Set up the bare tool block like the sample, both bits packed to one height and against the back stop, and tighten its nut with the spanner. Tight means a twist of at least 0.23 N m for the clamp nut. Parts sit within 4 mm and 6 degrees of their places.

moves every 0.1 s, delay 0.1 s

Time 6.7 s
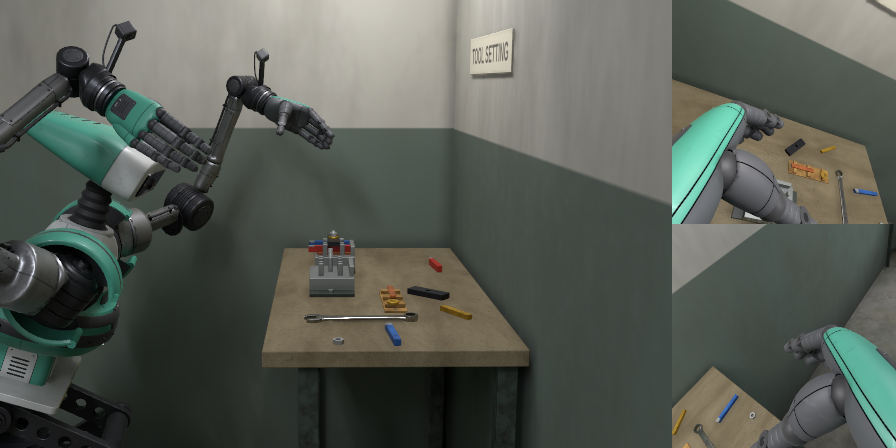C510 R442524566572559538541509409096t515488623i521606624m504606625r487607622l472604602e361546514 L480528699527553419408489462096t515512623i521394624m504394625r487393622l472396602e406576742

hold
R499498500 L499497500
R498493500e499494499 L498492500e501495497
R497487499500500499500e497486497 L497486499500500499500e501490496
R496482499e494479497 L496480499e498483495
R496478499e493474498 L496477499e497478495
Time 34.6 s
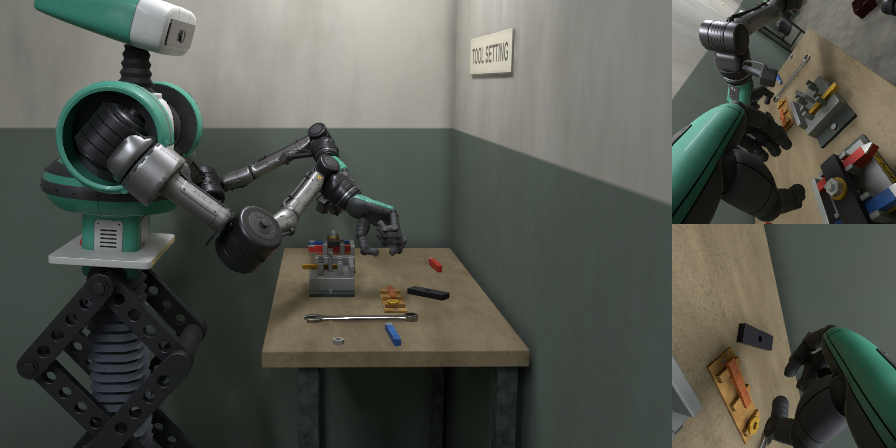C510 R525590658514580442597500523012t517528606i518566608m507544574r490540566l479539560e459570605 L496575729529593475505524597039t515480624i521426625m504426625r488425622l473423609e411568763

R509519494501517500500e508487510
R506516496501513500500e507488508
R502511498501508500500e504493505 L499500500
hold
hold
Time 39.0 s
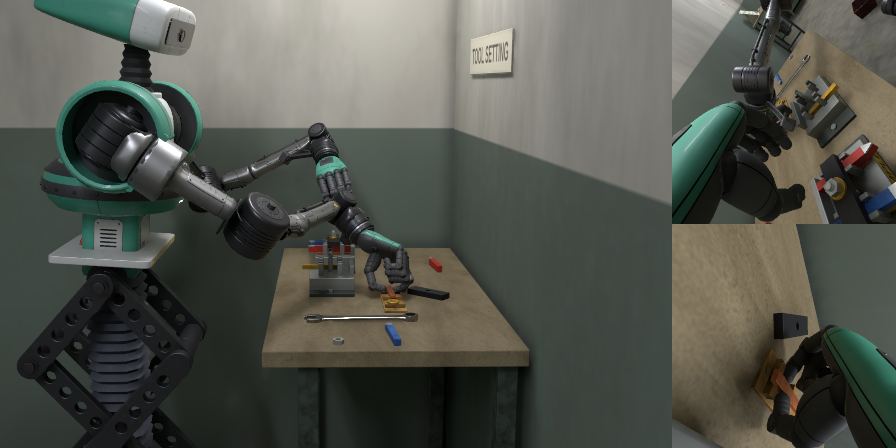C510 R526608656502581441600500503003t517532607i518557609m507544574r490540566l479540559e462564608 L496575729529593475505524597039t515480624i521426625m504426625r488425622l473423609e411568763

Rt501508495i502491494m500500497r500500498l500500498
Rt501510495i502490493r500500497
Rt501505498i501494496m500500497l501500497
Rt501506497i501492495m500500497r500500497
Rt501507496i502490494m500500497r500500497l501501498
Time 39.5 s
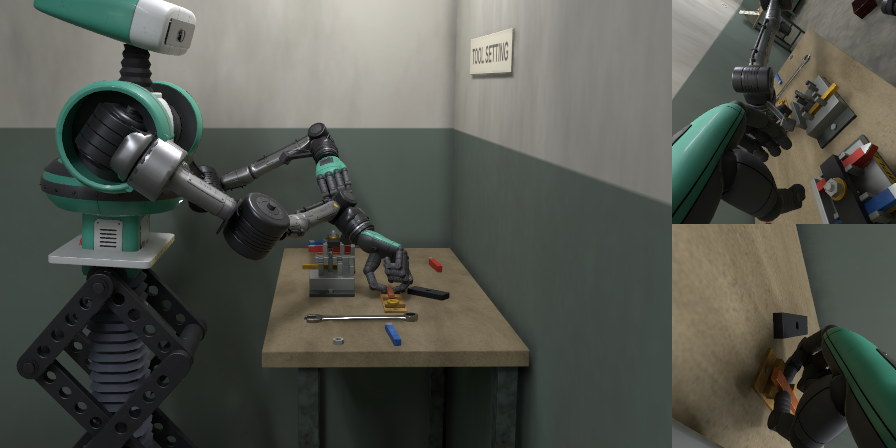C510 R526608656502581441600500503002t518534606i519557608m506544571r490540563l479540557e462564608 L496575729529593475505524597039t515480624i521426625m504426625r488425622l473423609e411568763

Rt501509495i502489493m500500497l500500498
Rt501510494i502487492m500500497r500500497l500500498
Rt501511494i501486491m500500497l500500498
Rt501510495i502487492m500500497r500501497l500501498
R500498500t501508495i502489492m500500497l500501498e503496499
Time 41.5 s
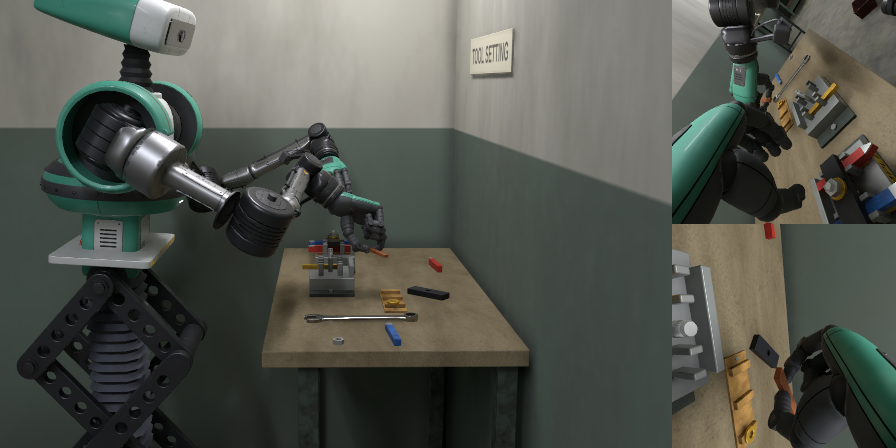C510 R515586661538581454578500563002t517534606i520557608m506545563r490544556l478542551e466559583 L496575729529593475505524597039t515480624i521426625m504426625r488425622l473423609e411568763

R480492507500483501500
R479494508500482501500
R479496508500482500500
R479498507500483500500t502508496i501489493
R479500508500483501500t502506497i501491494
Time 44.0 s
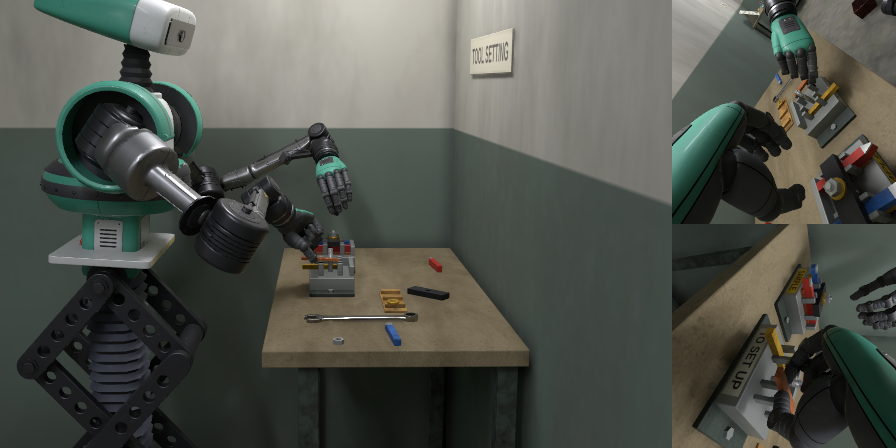C510 R488594673565576503495500600002t518534606i519557608m506545563r490544556l478542551e457561563 L496575729529593475505524597039t515480624i521426625m504426625r488425622l473423609e411568763

hold
hold
R500501500
R500503499
R500505499501500499500
R500505499
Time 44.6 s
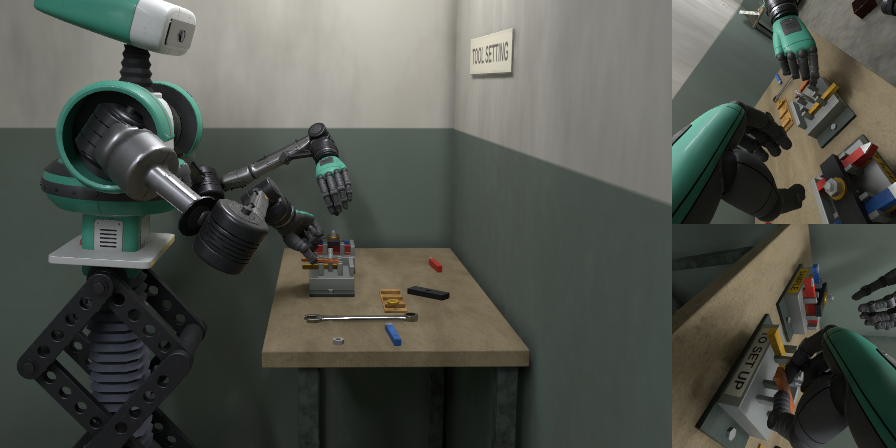C510 R489596673566575504495500600002t518534606i519557608m506545563r490544556l478542551e456561563 L496575729529593475505524597039t515480624i521426625m504426625r488425622l473423609e411568763

R500503500500500500500
hold
hold
R499501500
R499505500
R499509500500499500500
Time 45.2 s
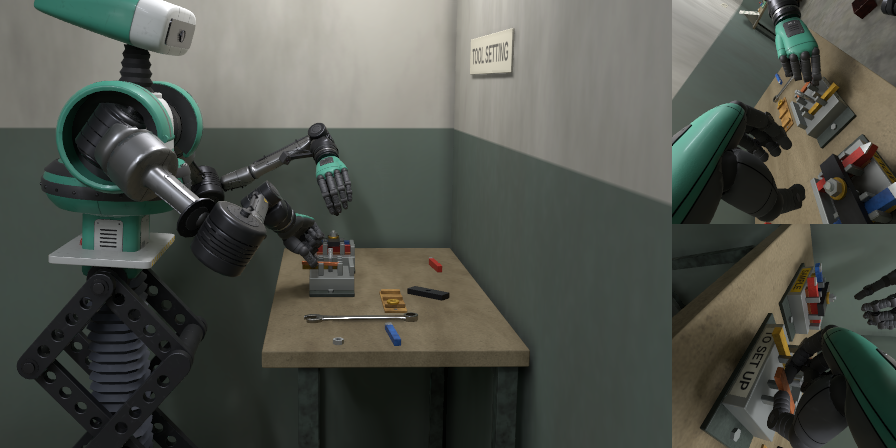C510 R488597673566575504495500600002t518534606i519557608m506545563r490544556l478542551e456562563 L496575729529593475505524597039t515480624i521426625m504426625r488425622l473423609e411568763

R500511500
R500510500
R500506500
hold
Rt500506497i502492495
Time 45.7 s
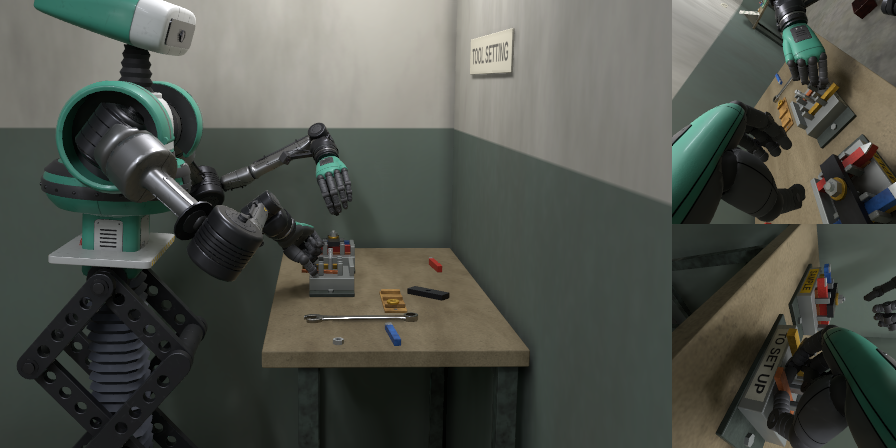C510 R489601673566575504494499600002t518534606i519557608m506545563r490544556l478542551e455563563 L496575729529593475505524597039t515480624i521426625m504426625r488425622l473423609e411568763

Rt500507496i502490494
R499502500t500506497i501492495
R499503500t500502499i500497499
Rt500499500i500501500
Rt500498500
Rt500497500i500502500
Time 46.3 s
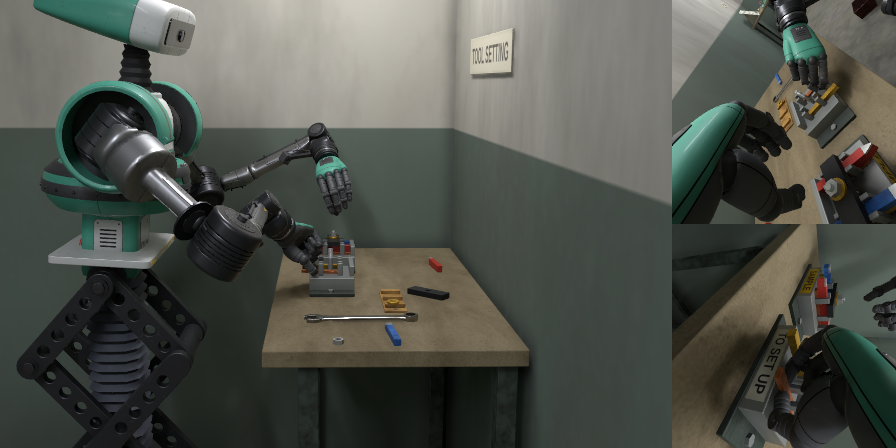C510 R488601673566575504494499600003t518533606i519557608m506545563r490544556l478542551e455563563 L496575729529593475505524597039t515480624i521426625m504426625r488425622l473423609e411568763

R500502500t500497501i499503501
R500500500t500494502i499509501m500499502r500499501l500499501
R499495500t500488501i498516501m500499505r500499502l500500503
R497489501t498483501i497522499m500498507r500499505l500499504
R492483505500501502500t498488500i499512499m500499507r500497505l501497504e508494505
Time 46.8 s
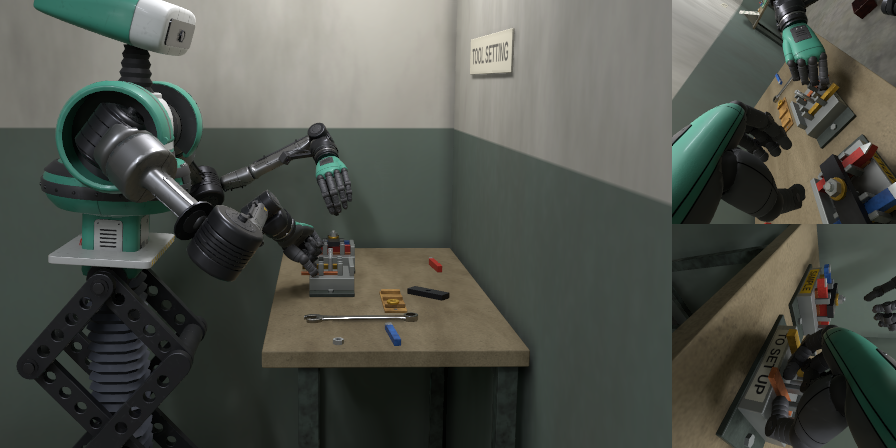C510 R488600673566575504494500600018t517523607i517569608m506544566r490542557l478542553e455563563 L496575729529593475505524597039t515480624i521426625m504426625r488425622l473423609e411568763

R485483509500502504500t499497499i499503500m500500506r500498506l501498505
R480493513499502505500t500502499r500499505
R480506513499502505500t501503499i500498500m500501502r500500504
R485515509500501505500i500499500m500500501l500500502
R493518505500501504500
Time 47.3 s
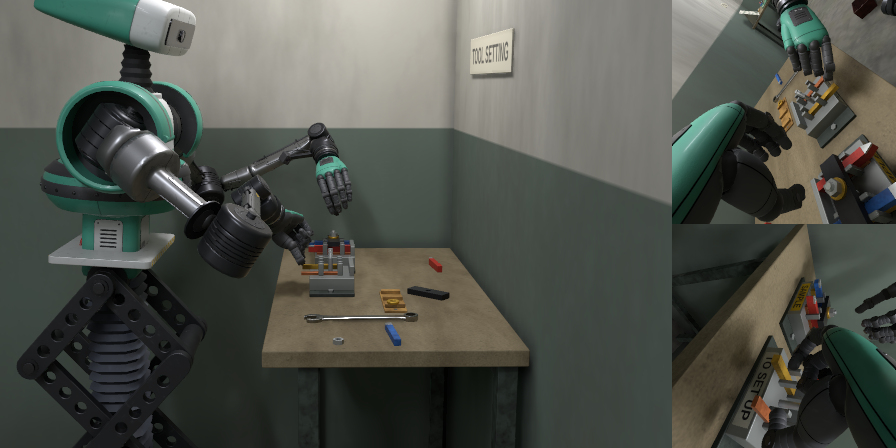C510 R479597678560580502497500600027t516518606i516576608m506544573r490540565l479539558e457565569 L496575729529593475505524597039t515480624i521426625m504426625r488425622l473423609e411568763

R501512502
R508503500
R512500500
R513500500
R511500500
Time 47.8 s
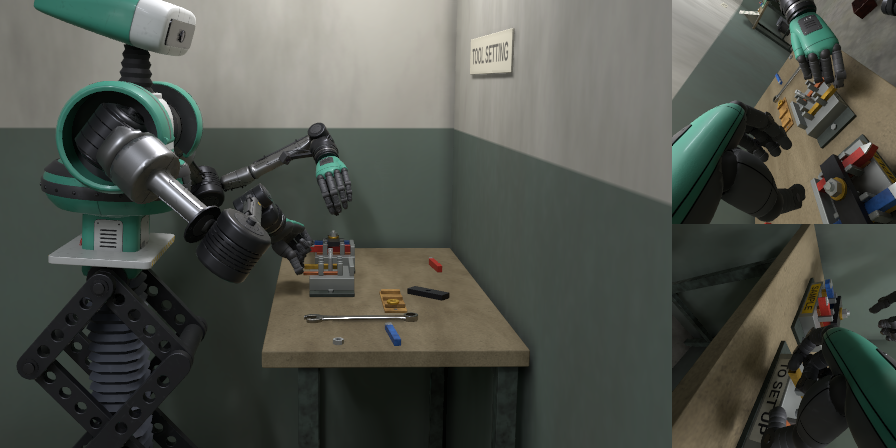C510 R482602679558582501498500600026t516518606i516575608m506543574r490540566l478539560e457565570 L496575729529593475505524597039t515480624i521426625m504426625r488425622l473423609e411568763

R510499499
R507499500
R506500500
hold
hold
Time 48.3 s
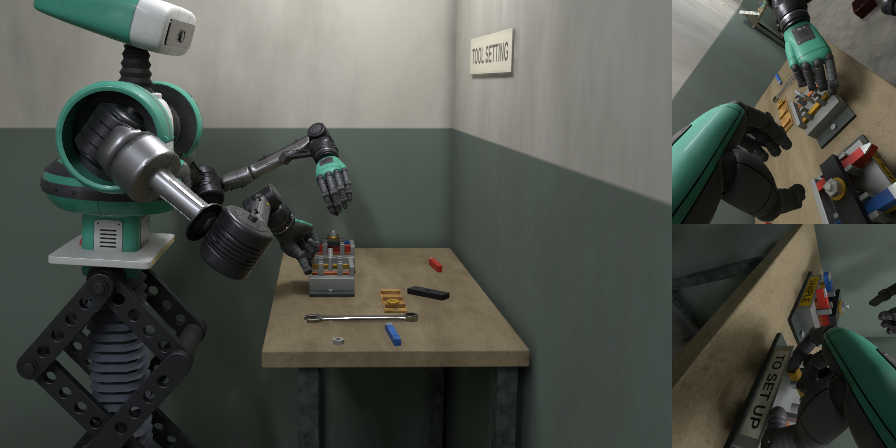C510 R485601679557582502497500600026t517518606i517575607m506543574r490540566l478539560e458565570 L496575729529593475505524597039t515480624i521426625m504426625r488425622l473423609e411568763

hold
R502500499t500502500i500498501
R500500499t500508500i500496501
R497499499t500509500i500495500
R494497498t500503500i500495500
R496492496500501500500i500495500
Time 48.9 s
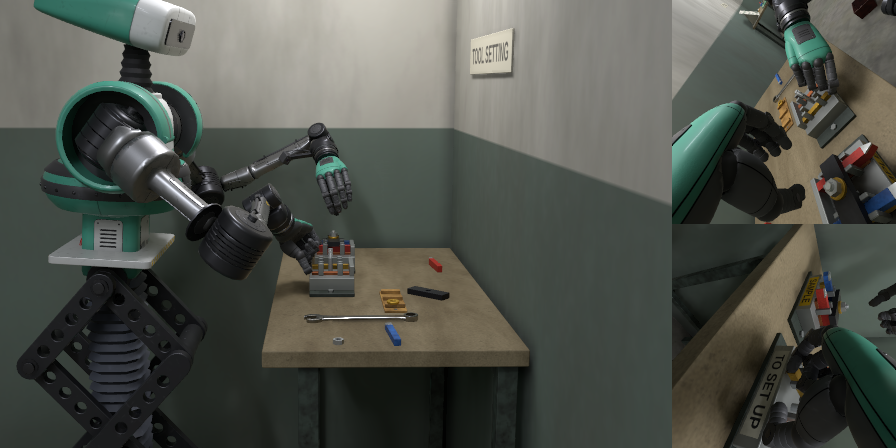C510 R484601679558582501497500600017t517525606i517571608m506543574r490540566l478539560e458565570 L496575729529593475505524597039t515480624i521426625m504426625r488425622l473423609e411568763

R501486492500503500500t500499500
R507483482500509500500t500502500
R512482472500515500500t500504500i500499500
R516485465500518500500t501502499i501496499l501500499e495492483
R517489463500519500500t500501500i500499500l501500500
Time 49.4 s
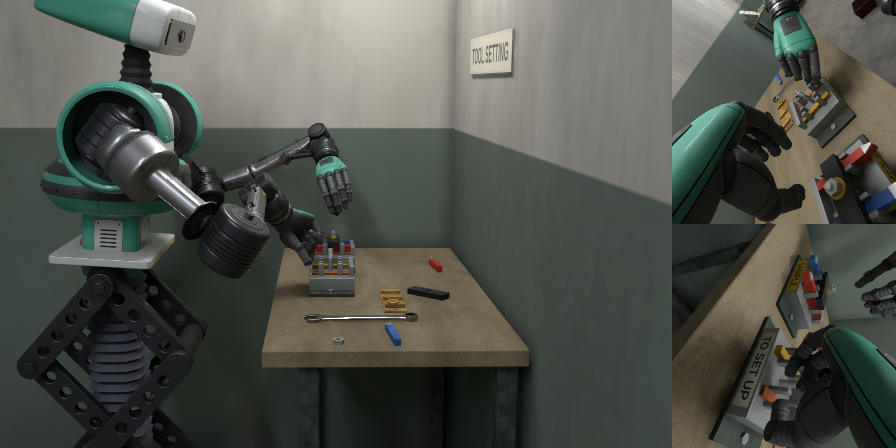C510 R488594669557582493513500599013t517527606i517566608m506543574r490540566l478539560e456562564 L496575729529593475505524597039t515480624i521426625m504426625r488425622l473423609e411568763

R518491461499519500500t500501499i500498499
R517493461499519500500t500501500i499502500
R517495461500519500500i500501500
R518496461500519500500t500500501
R518497460499519500500
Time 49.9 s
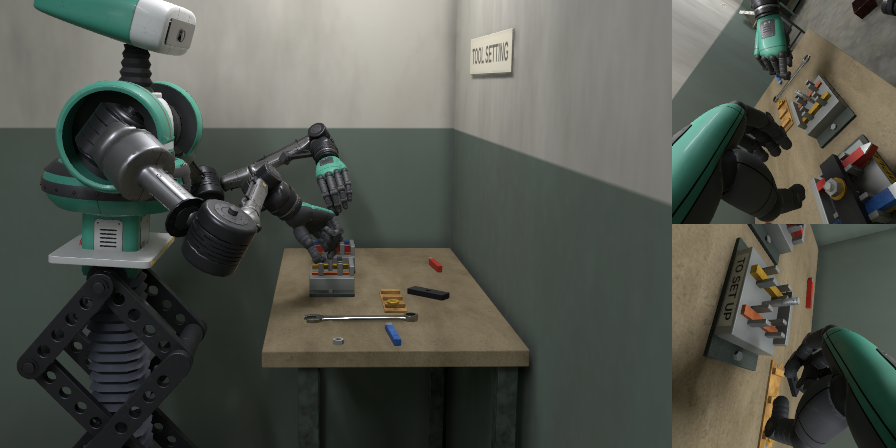C510 R497590648551582474546499589011t517528606i517566607m506543574r490540566l479539560e451559554 L496575729529593475505524597039t515480624i521426625m504426625r488425622l473423609e411568763

R518499460499519500500
R519500460499520500500e494493488
R519500460500520500500e494492489
R519500460500519499500e493494489
R518502460499519500500e494496491
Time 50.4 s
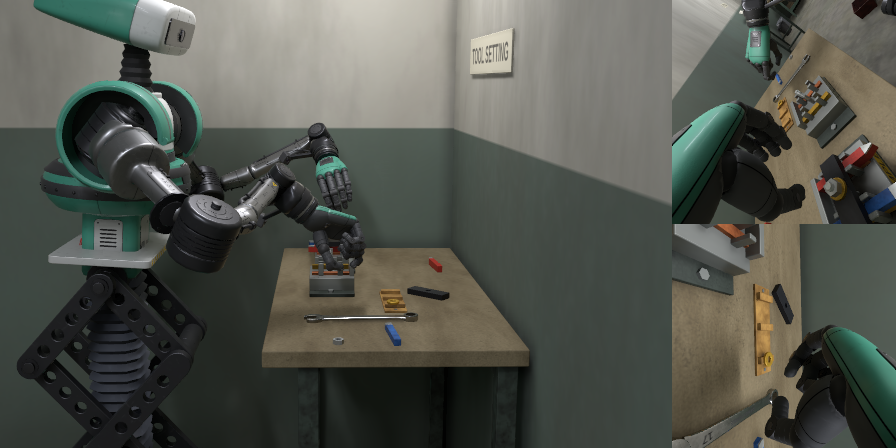C510 R507589626538582458575500566012t517528607i518566607m506543574r490540566l479539560e447556548 L496575729529593475505524597039t515480624i521426625m504426625r488425622l473423609e411568763

R518504460499519500500e495496493
R519505460500519500500
R519506460500519500500
R518508461499519500500
R518511461499518499500
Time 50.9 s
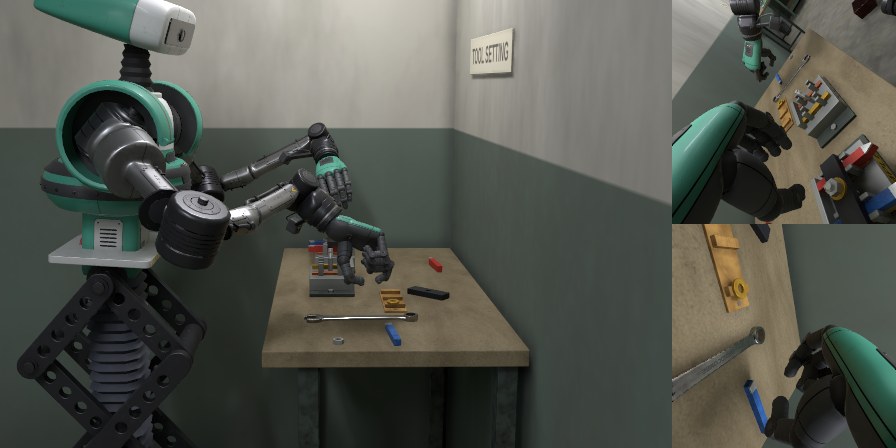C510 R517592604521582447593500536012t517528607i518566607m506543574r490540566l479539560e445555545 L496575729529593475505524597039t515480624i521426625m504426625r488425622l473423609e411568763

R517515464500517499500
R512517474500515500500
R507516486499511500500
R503510495
R500503499
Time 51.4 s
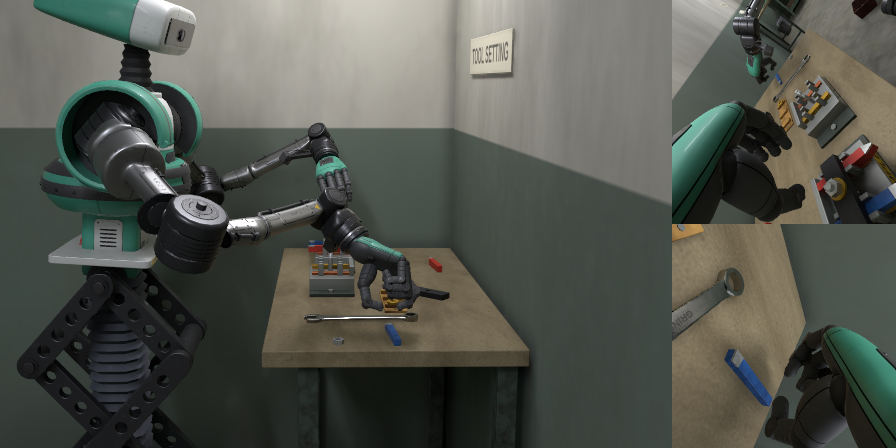C510 R523600590506582443599500511012t517528607i518566607m506543574r490540566l479539560e445557546 L496575729529593475505524597039t515480624i521426625m504426625r488425622l473423609e411568763

R499499500500500500500
hold
R500501500
R502509500
R503516500500499500500
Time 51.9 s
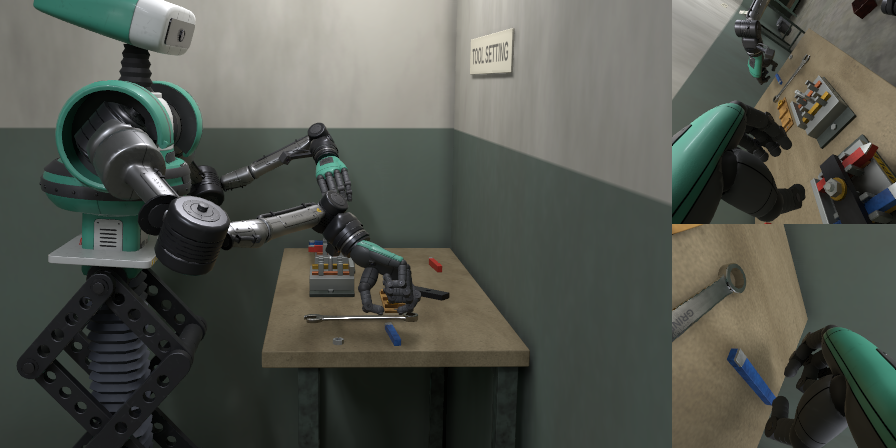C510 R523601590506582443599500510012t517528607i518566607m506543574r490540566l479539560e445558546 L496575729529593475505524597039t515480624i521426625m504426625r488425622l473423609e411568763

R501518499
R500517500
R500513500
R500510500e500500500
R500508500
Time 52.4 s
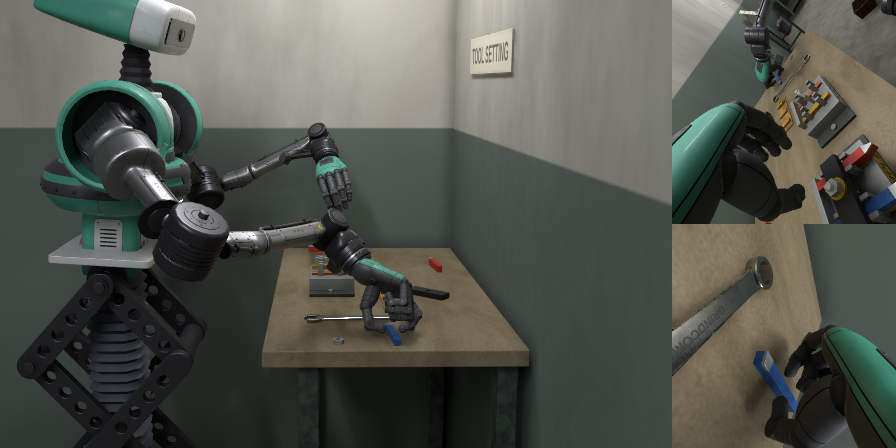C510 R524609590506582443599500511012t517528607i518566607m506543574r490540566l479539560e444560547 L496575729529593475505524597039t515480624i521426625m504426625r488425622l473423609e411568763

R500506500
R499505500
Ri500501501
hold
Rt502499501
Ri500501502
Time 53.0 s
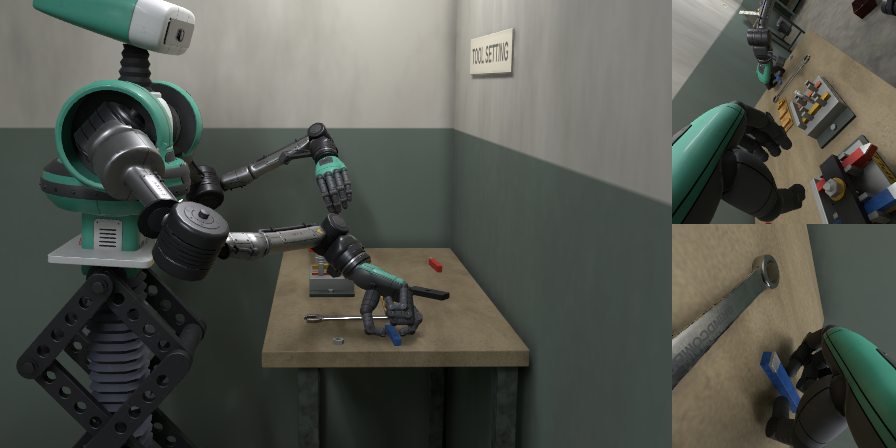C510 R524610590507582443599499511011t516528606i518566607m506543574r490540566l479539560e444560547 L496575729529593475505524597039t515480624i521426625m504426625r488425622l473423609e411568763

R498502502
R497499503
hold
R499500501t501499500
R499500501500500500500
hold
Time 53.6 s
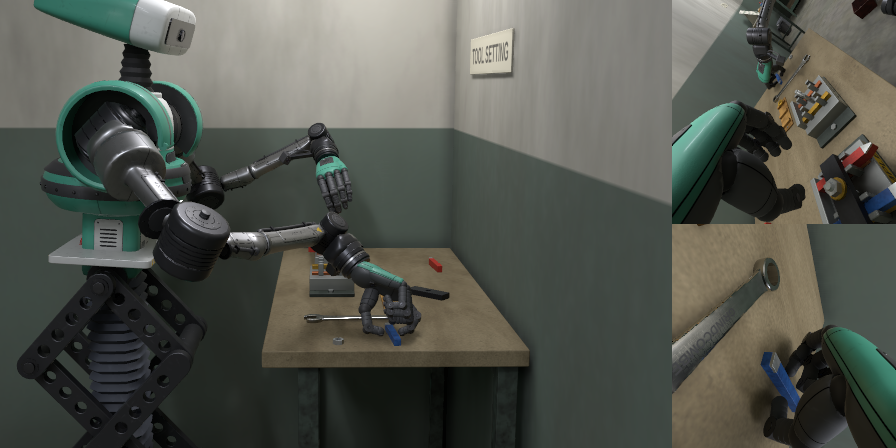C510 R523610590507582443599500511013t518527607i517567609m506543574r490540566l479539560e444560547 L496575729529593475505524597039t515480624i521426625m504426625r488425622l473423609e411568763

Rt499503500i500496500
Rt499505500i501494499
Ri501494499
Rt500503500i501494500
Ri501495500
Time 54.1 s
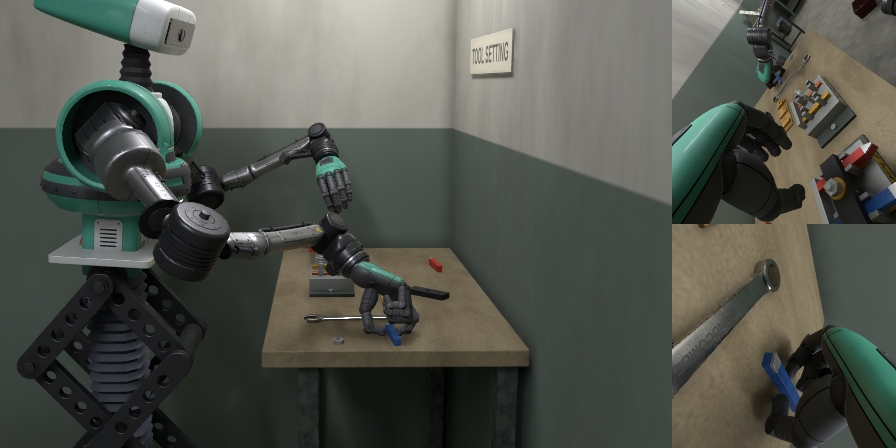C510 R523610591507582443599500511006t518531607i518561608m507543574r490540566l479539560e444560547 L496575729529593475505524597039t515480624i521426625m504426625r488425622l473423609e411568763

Rt500502500i500495500
Rt500502500i501495500
Rt500500499i500499499
Rt501504497i501496497m500500499r500500499l500500499
Rt501509495i501492495m500500497r500500497l500500497
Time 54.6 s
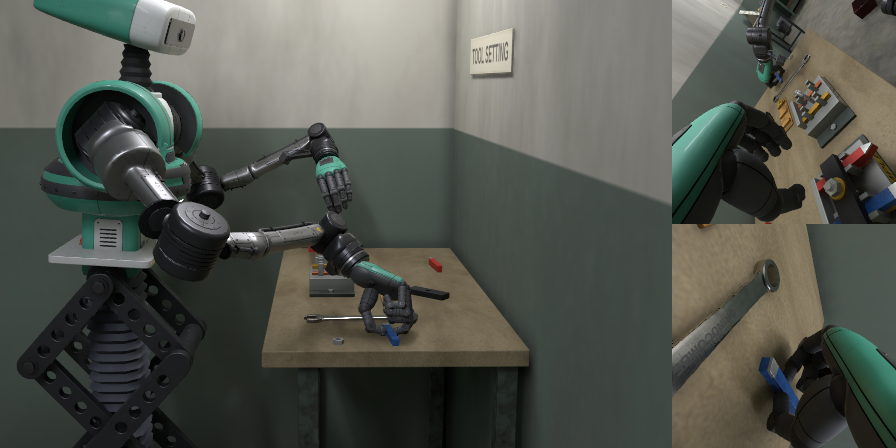C510 R523610591507582443599500511003t518533606i519557608m507543574r490540566l479539559e444560547 L496575729529593475505524597039t515480624i521426625m504426625r488425622l473423609e411568763

Rt501512494i502489494
Rt500507497i501492496m500500497r500500497l501500497
Rt500503498i501495497m500500497r500500497l501501498
Rm500500497l501501498
Rm500500497r500500497l500500498
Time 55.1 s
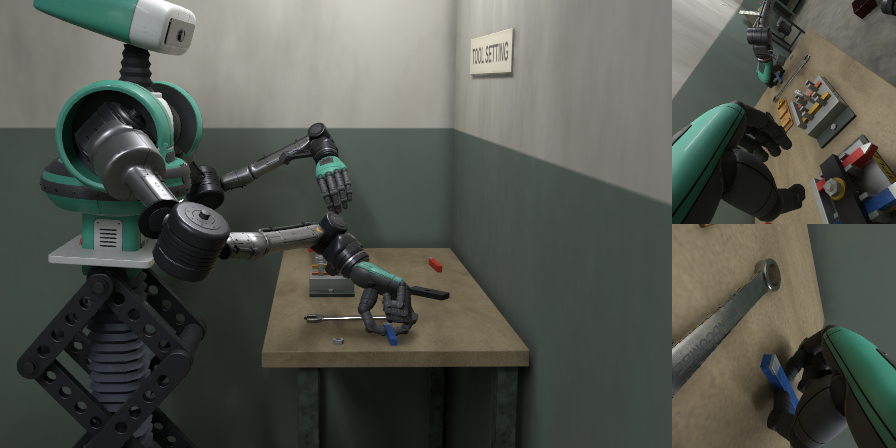C510 R523610591507582443599500511001t518534606i518557608m507543569r490540561l479540555e444560547 L496575729529593475505524597039t515480624i521426625m504426625r488425622l473423609e411568763

Rm500500497l500500498
Rm500500497r500501497l500500498
R500499500
R500498500m500501497r500501498l500501498
R500495500
R500492500
R499486501500497500500m500501499r499501499l500501499
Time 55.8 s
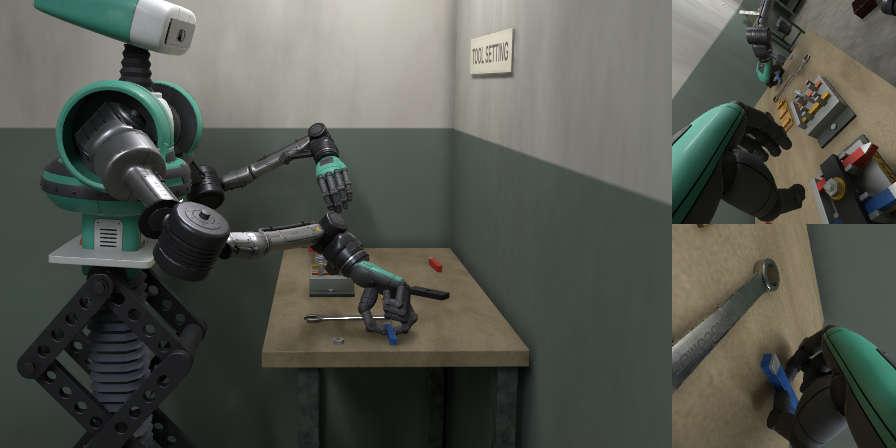C510 R523609590507582443599500511002t518534606i519557608m507544563r490541557l478541552e444559547 L496575729529593475505524597039t515480624i521426625m504426625r488425622l473423609e411568763

R498478504500493500500
R496468510500488500500t499504498i501493496r500501499
R493461518500485500500t500505497r500502499
R488461528500482500500t500507497i502491495
R486465536500481500500t500508496i502490494e506489498
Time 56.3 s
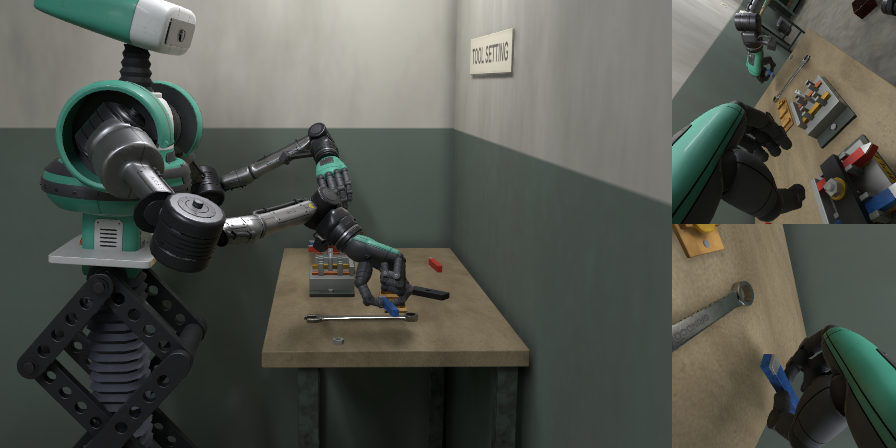C510 R521594596518582445595500530002t518534606i518557608m507545562r490543556l478542551e444554543 L496575729529593475505524597039t515480624i521426625m504426625r488425622l473423609e411568763

R484471541500481501500t500509495i502489493
R483476545500481501500t500510495i502488493
R482481547500481500500t501512494i503487492
R482484548501481500500t500512494
R482488548501481500500
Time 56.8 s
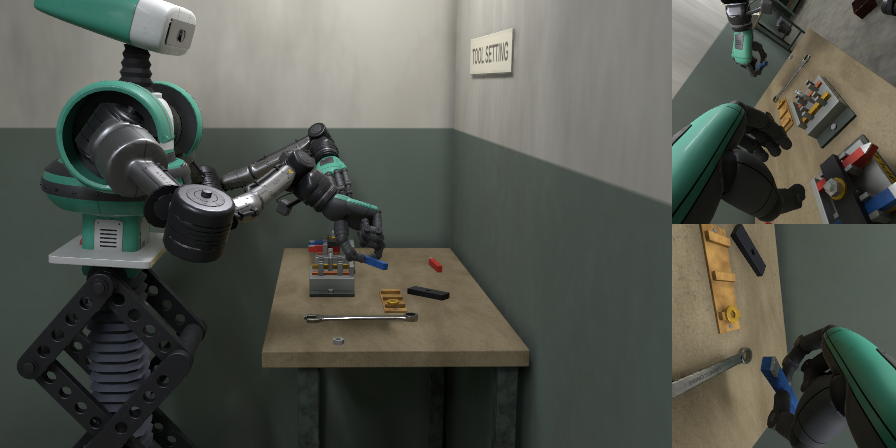C510 R512580620536581454579500562002t518534606i520557608m507545562r490543556l478542551e450553548 L496575729529593475505524597039t515480624i521426625m504426625r488425622l473423609e411568763

R482491549500481501500e517502519
R482494549500481501500e517502521
R482495549501481500500e515504522
R481498549501481500500e514506524
R481501549500481500500e514505525
